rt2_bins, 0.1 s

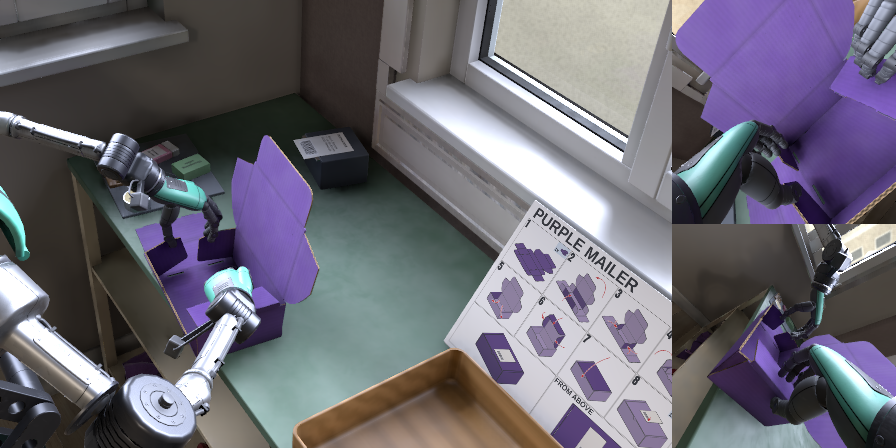R 462 -89 83, 43 21 -88, 7 96 26, 32, tips 15 26 125, 21 72 125, 4 73 126, -12 68 121, -27 69 109. L 485 126 84, 4 -1 -100, -96 28 -4, 53, tips 15 -12 124, 21 -82 125, 4 -77 124, -12 -82 121, -27 -85 109. Base. Camera -32 -1057 1141, 45 64 -62, 83 -55 5

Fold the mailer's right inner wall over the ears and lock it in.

0 128 128 128 128 128 128 175 128 128 128 128 128 128 128 128 128 128 128 128 128 128 128 128 128 128 128 128 128 101 128 128 128 128 128 128 128 127 128 128 128 128 128 128 128 128 128 128
